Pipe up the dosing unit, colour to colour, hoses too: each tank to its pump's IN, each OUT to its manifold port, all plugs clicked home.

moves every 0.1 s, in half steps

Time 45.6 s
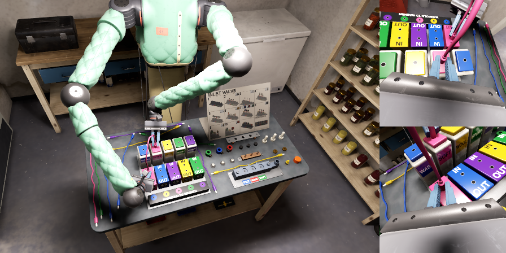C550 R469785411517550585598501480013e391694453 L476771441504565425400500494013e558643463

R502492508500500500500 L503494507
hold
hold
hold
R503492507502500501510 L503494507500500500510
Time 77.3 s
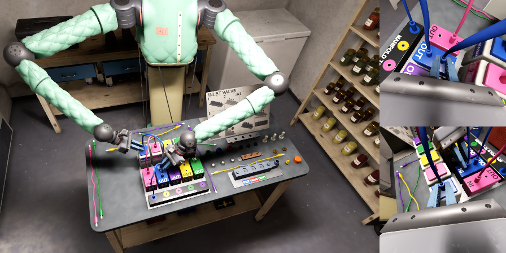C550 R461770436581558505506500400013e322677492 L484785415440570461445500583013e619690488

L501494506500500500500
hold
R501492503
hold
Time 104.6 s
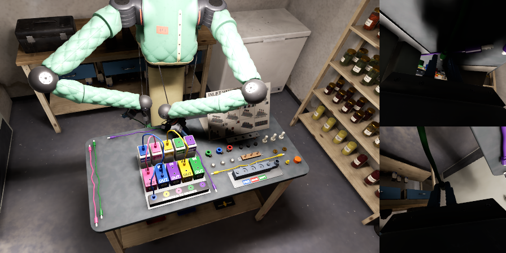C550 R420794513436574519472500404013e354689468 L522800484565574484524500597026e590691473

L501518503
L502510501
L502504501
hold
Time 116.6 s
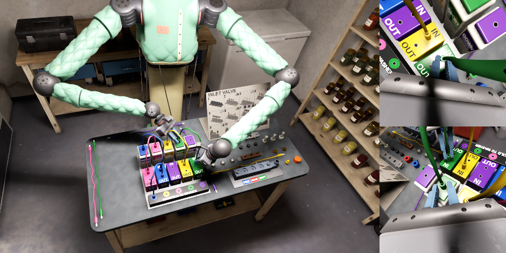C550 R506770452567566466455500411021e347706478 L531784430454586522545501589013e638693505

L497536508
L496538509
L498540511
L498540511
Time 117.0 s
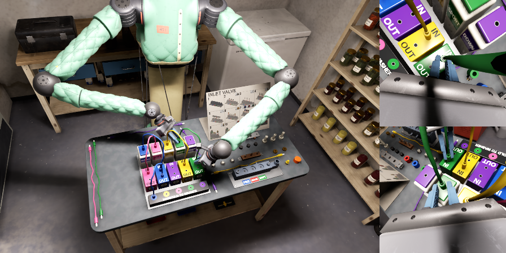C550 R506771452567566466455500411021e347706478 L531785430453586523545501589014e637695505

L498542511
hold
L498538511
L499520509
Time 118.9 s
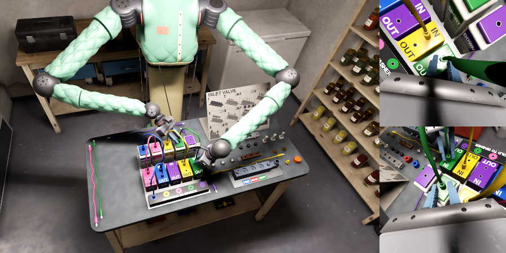C550 R506771451567566466455500411024e347706478 L530785430455587522544501590023e638693505

R499496502 L502496501
R492488504 L504482498
R487474508 L509460497
R478458515 L516436494
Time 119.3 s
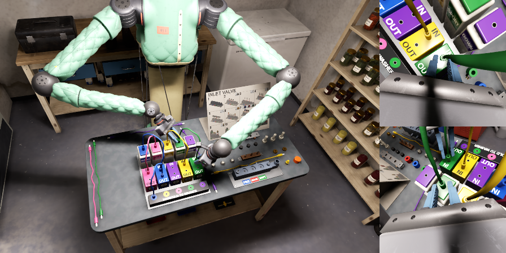C550 R505768452567566466455500411024e345704479 L531782430455587522544501590023e639691505

R472446517e477458502 L520422494
R471436519 L519410493
R477432513 L515406495501500498503
R485432509501496503500 L511402498501498498500e507460497
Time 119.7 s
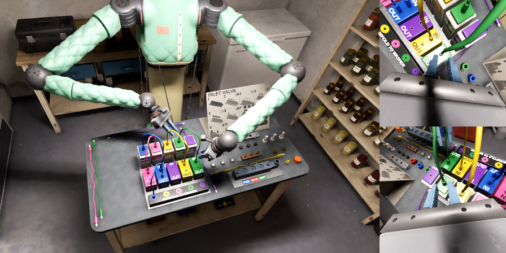C550 R500756455567566466455500411024e339697481 L535765428455587522544500590023e643684507

R491430503501492503500 L512402500501494498500e512454503
R494430501502486504500 L514404504499486497500e518456512
R491432499503480507500 L521404509498478496500e525456521
R488442497504474512500 L527420518497470493500e529456529
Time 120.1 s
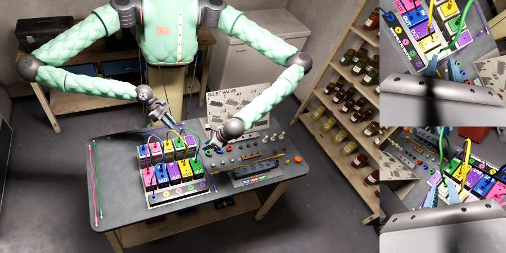C550 R498743455568569473464499407024e337682478 L538746429455588517536500593026e648673511

R486454496505470515500 L531436523497466491500
R485468490505466515500 L532456524498464489500
R485482486503466517500 L531474525499464487500
R486490481503466517500 L530488527499462487500
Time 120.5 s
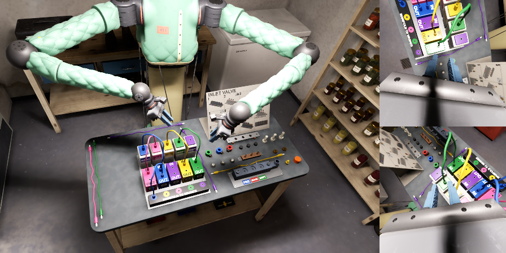C550 R494736452564576490485499401024e338663475 L545736433459591505512500599026e655665519

R487496480502466518500 L528494530499462487500
R487498480501466517500e533470476 L528498533502464487500
R489498476499466516500e536476474 L526496536502462487500e514480519
R490498475499466516500 L524496540502462487500e510482518
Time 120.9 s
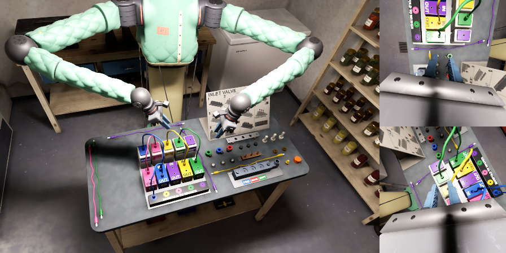C550 R492736447555583505509500400024e343655472 L551736439468595495485500599026e660662527

R494496472498466518500 L520494542502464487500e509482515
R495500471496466517500 L518500545504464486500
R499498468493466517500 L515498546506464487500
R500498464493468517500 L512498547506464487500
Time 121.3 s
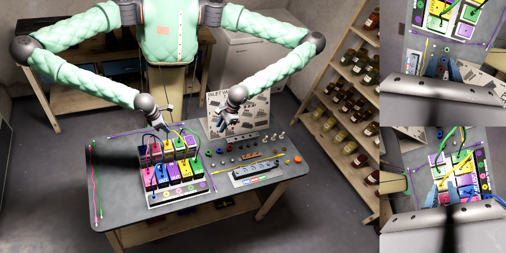C550 R492736442544588514530500405024e350653467 L554736447478597491463500593026e663658532

R504498462493468517500 L509496549506462487500
R506498461492468516500 L505498551508462488500
R511498462490466515500 L504498553509462489500
R514498461490466515500 L499498552509464489500
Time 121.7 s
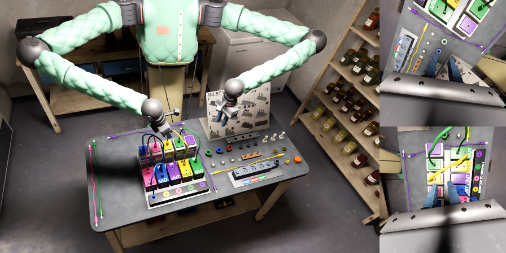C550 R493736433528594518554500416024e361651461 L557736457489599491437500578026e664657534

R518498459488466514500 L495498554509464489500e491492485
R520496458488468514500 L489498553511464491500
R523498458487468513500 L486496553510464492500
R527500458487468513500 L484498554511464491500
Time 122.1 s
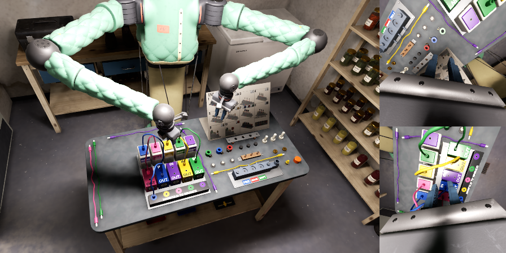C550 R498736424515598516572500431024e374648455 L555736468497600496419500559026e663656533

R531498460485468512500 L480496552512464493500
R535496461483466511500 L473496552513464494500e481498471
R539500463485466509500e579498478 L471498551513464494500
R543500464485468509500e580490481 L466500547513464494500
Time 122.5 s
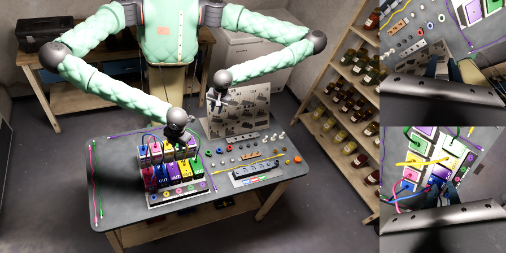C550 R505737415504600508586500450024e387646451 L551736478502600505407500536026e661655529

R549496463481468507500e583490480 L462498547515464495500
R549508470481468507500 L460506546514464497500
R553506470481468507500 L456506541514464497500
R556508472481468507500 L454510537516464498500
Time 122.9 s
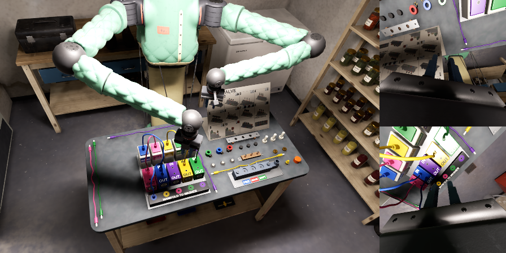C550 R516738408498600496596500471024e401643448 L544737487502599515401500511026e657656522

R560510475481468504500 L451510535516464501500
R564514480480466501500 L447514532516464501500
R563516484480468501500 L447516530514464500500
R565518488478468500500 L443520525515464503500
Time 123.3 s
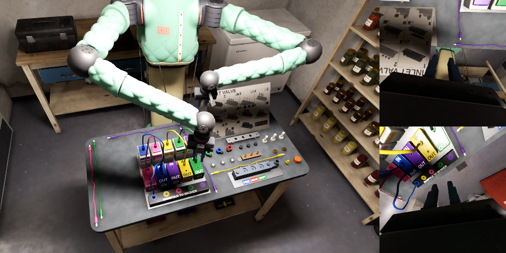C550 R529741403499598482600500494024e414644446 L534740493497597526401500485026e652660515

R568522492478468500500e570518496 L441524521514464504500
R570528496478468497500e570524496 L441528516516464505500
R575532499478468497500e569530497 L438534514516464505500
R573546502477468495500e566538498 L438546507516466508500
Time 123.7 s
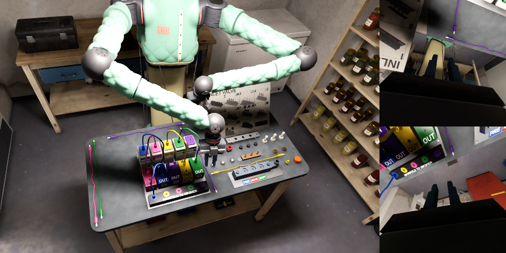C550 R544747401505595468599501516024e427646445 L522746496486593534408500461026e648667510

R569558507476470493500e560548499 L440560504516468508500
R555576507478476493500 L451576501513474509500
R535592509481484492500 L467592500512482508500e484570495
R517606507487492494500 L481606500508490505500e485568497
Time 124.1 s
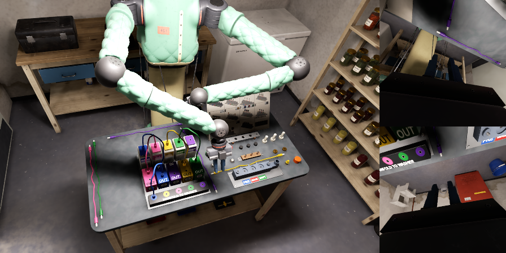C550 R555759402514589457595500532024e436656445 L513759496475589539416500445026e643680506

R502608504492498497500 L492608502505496503500e484564499
R496600502497500498500 L496600502e486558500
R497596505 L498596503e486554500
R498572503 L497574501e487542498
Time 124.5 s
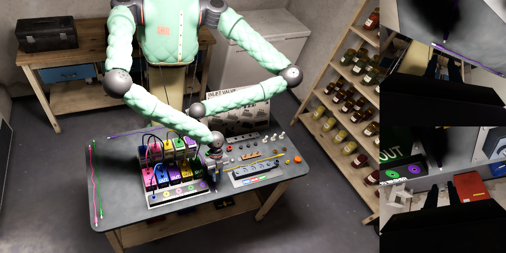C550 R557784402517587453594500534024e440670446 L512783496472586542418500443026e640691506

R496556502 L499558502e488534500
R496534502 L499534502e493522500
R498520503 L499520502e496512499
R498508503 L499508502
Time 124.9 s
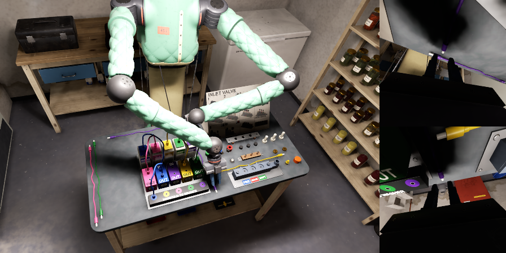C550 R557793402517587453594500534024e442676447 L512793496472587541418500443026e638696506

hold
L496500502
hold
hold
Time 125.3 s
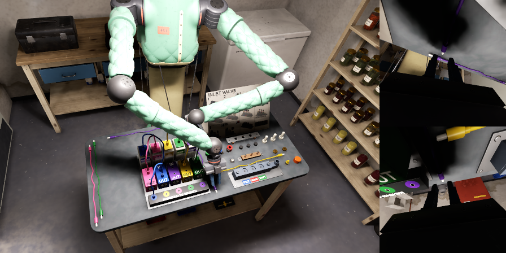C550 R557794402517587453594500534024e442677447 L512793496472587541418500443026e638696506

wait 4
R496496502
hold
hold
hold
R497510501 L499512502500498500500
R497524501500498500500 L499526502
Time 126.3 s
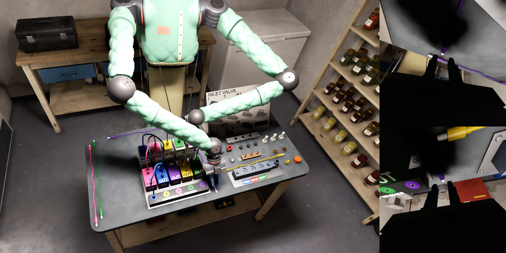C550 R557794402517587453594500534024e442677447 L512794496472587541418500443026e638697506

R497534501 L499534502500498500500
R497530501 L499530502
R498528503 L499528502
R496520502 L498522503
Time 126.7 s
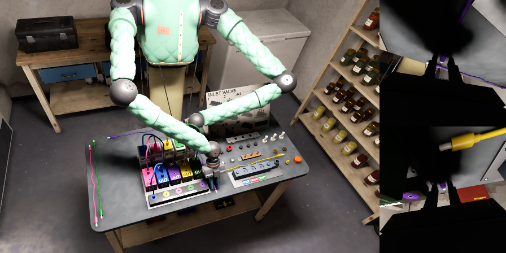C550 R557802402517587454594500535024e443682448 L512802496471587541419500442026e637700507

R496512502 L496514502
R496506502 L497506501
hold
L499498502
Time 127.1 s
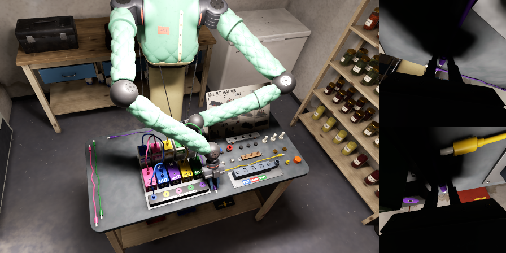C550 R557803402517587453594500535024e444684448 L512803496471587541418500442026e636702507

R498496503500500500476 L498498503500500500474
hold
hold
hold
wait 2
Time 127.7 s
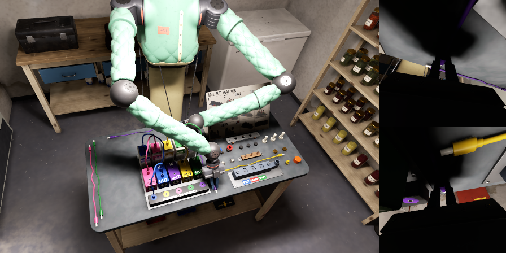C550 R557803402517587454594500535013e444684448 L512803496471586541418500442013e636702507

hold
R496478502 L500472500
R496458507 L501444498
R495434508502500501500 L502412494497500498500e515452495
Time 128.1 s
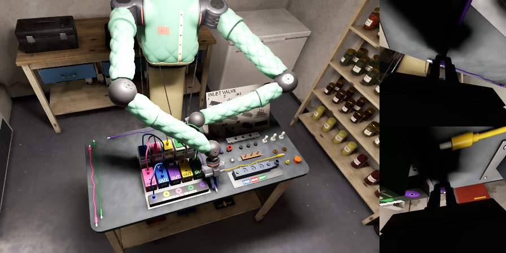C550 R556798402517587454594500535013e443681447 L513796495471587541419500442013e638699507

R495422511505500503500 L501396496493500496500e514440493
R493416503511500505500 L500390493488502492500e512432489
R489422495520500506500 L503398492485506490500e504436486
R482434481525500509500 L506412487480512487500e496438481
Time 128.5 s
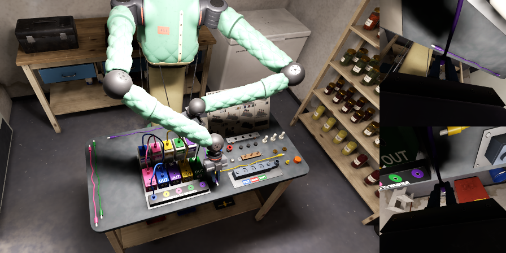C550 R555783402514591462594500535013e439670446 L513775494477591533417499444013e641686505

R474442471527500510500 L512424479477516485500e493436478
R469450467529500510500 L515434469473522482500
R463458469529502510500 L518446462473524482500
R459462471529502510500 L519450457472526484500
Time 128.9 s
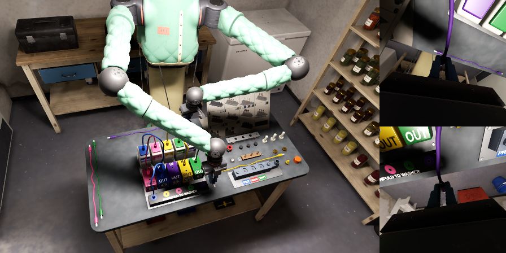C550 R549774395507598482594500534013e436666445 L517763487492598518409500458013e639673501

R457468474528502511500 L520458456472526489500
R456474476528500511500 L520466456471526490500
R459474478527500510500 L520468456471528490500
R457480481527500510500 L518474454471528490500e501466498
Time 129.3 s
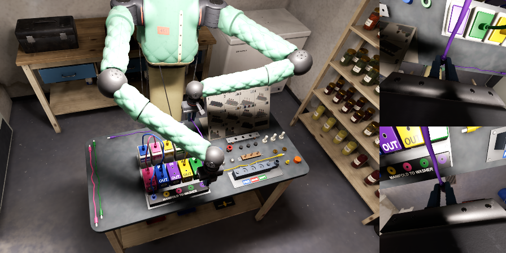C550 R540769390499600501594500534013e435667445 L522756477500600498403500476013e639665500

R458482484527500510500 L516476453471528493500e503470502
R457486489528500509500 L514482457472528496500e511482509
R458486491528502509500 L512482460471528497500e516488515
R457488496527502510500 L513488463471528497500e520494518
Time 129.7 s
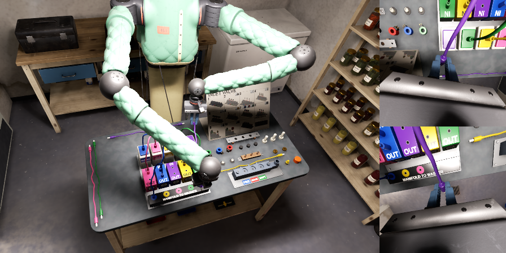C550 R532767387493598521594500533013e436670446 L525753468501598478400500495013e640659502

R458490499527500510500 L511490464471528500500e517498521
R459490504525500509500 L509490465471530500500
R459498511525500509500 L505494470472530503500
R460492514525500509500 L504492472473530504500
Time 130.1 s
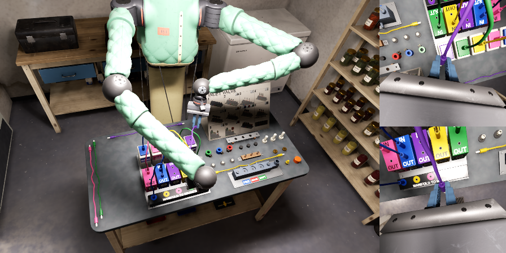C550 R524765388487591538594500533013e438675446 L527752460493591460401500517013e645659507

R461496520525500509500 L504498476472530506500
R460498524525500509500 L502498479474530507500e531518537
R460498529525500509500e537532510 L499498483473530508500e531516540
R461498534527500510500 L497496486475530510500
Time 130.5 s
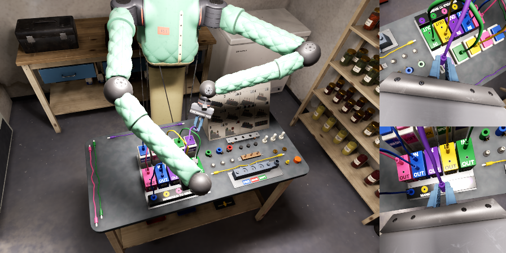C550 R517766392481582554594500533013e439678447 L528752456479582446407500537013e652661515

R463496538525502509500 L495498489476530511500
R464498543525502509500 L492498495477530513500
R463496545525500509500 L491496496477530513500e534538551
R464496551523500508500 L488498500478532515500e532554557
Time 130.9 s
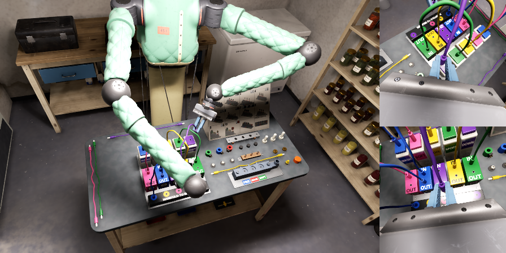C550 R510765401476570568595500533013e436682447 L527752454460570441417500556013e658667525

R463496552523500508500 L486498503480532516500e531566561
R465494556523500508500 L484496506482532517500e527568561
R467500562523502508500 L482498510482532517500e521560552
R467506565522502507500 L482504510483532518500e511550538
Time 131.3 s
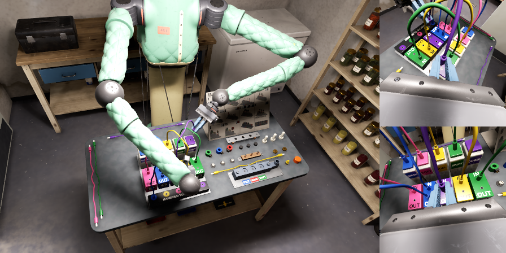C550 R503765412474557578595501532013e429685447 L524752455440557444432500574013e664680537

R470516564520500506500e494528506 L479514510485532516500e503536521
R476532547512500503500e508530505 L482530510491526511500e495530504
R486542529e522536507 L488540507497516505500e491526492
R493544514e529540510 L494542506e492526490
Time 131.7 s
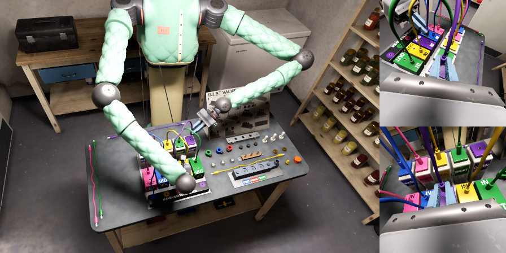C550 R500773421472550582595500532013e424689448 L522758456428550452445500583013e665688541

R496534507500500500500 L496530502e491522492
R498518503 L496518502e492522495
R498508503 L496510502e494514494
R498502503 Le494510494
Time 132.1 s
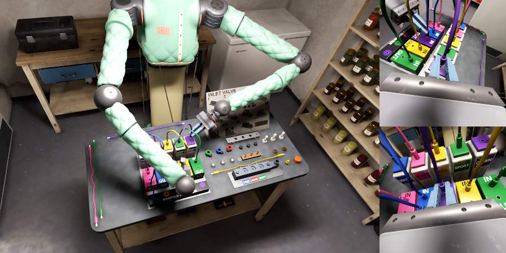C550 R500777421472550582595500532013e426692448 L521763456428550452445500583013e664693542

L498500503
hold
hold
L496498502
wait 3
L495498504
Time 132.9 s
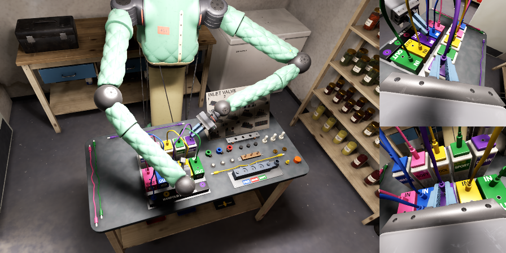C550 R500777421472550582595500532013e426692448 L521763456428550452444500583013e664694543

L493498503
hold
hold
hold
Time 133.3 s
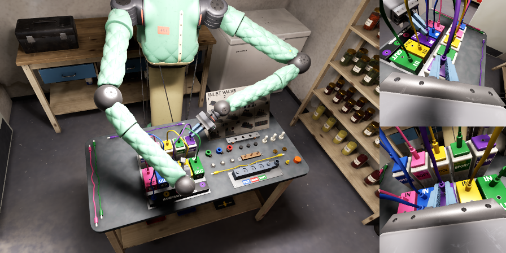C550 R500777421472550582595500532013e426692448 L521763456428550452445500583013e664695543

R498504503502500501500 L496504502e493510493
R498508503503500502500 L496510502499500502500e494518498
R498510503503500502500 L497512505e494518498
R496508502 L498508503e495512497
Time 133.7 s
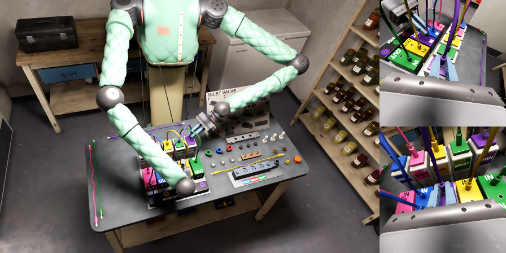C550 R500779421472548583595501532013e428694449 L521765456427549452445500583013e663698544

R495508504 L496508502e493514496
R496508502 L496510502e492514495
R496510502 L496510502e493514496
R498510503 L498510503e496508495
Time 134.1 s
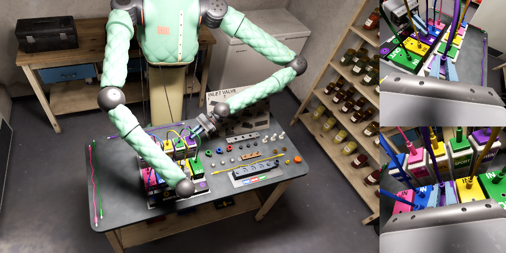C550 R500781421472548583595501532013e428695449 L521767456428549451444500583013e663702546

L496510502e493504488
Le495496485
hold
hold
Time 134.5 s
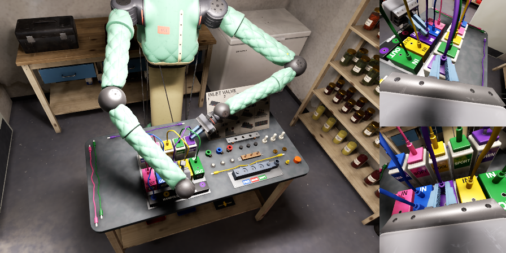C550 R500781421472548583595501532013e429696449 L521767456427548451445500583013e663703547

R498512503 L496512502
R498520503 L496518502
R498524503 L498524503
R497524505 L496522502
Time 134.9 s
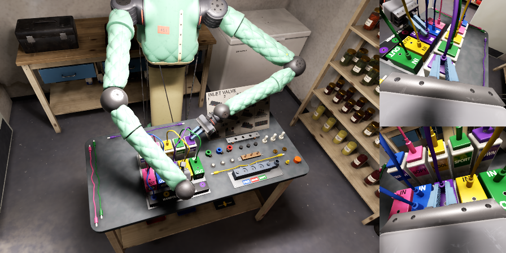C550 R500783421471547584595501532013e431698450 L521769456427547451445501583013e662704547

R497528505 L496526502
R497532505 L496530502e492510487
R497536505 L496534502e492512490
R497538505 L496536502e491512489
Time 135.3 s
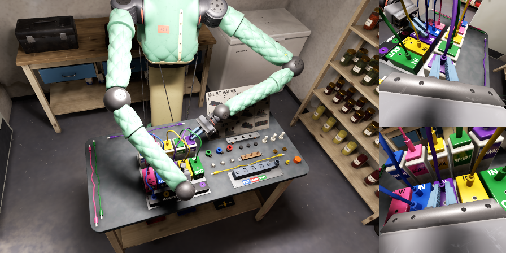C550 R500784421471546584595501532013e434700451 L521769456426546450444501583013e662707549

R497534505 L495536504e493504486
R497538505 L495532504e493504486
L495534504e493504486
R497532505 L495532504e494502487
